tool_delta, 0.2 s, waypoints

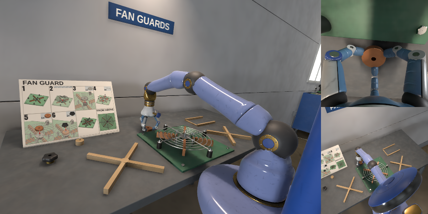R -39 391 938, 1 100 -1, -98 1 -19, 46, tips 0 -34 137, 26 15 132, -25 15 132. Base. Camera 395, 3 25 97, 99 -10 0

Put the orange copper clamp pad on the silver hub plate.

R511489438499500500485t500523489i474485482m524485483 B500499500
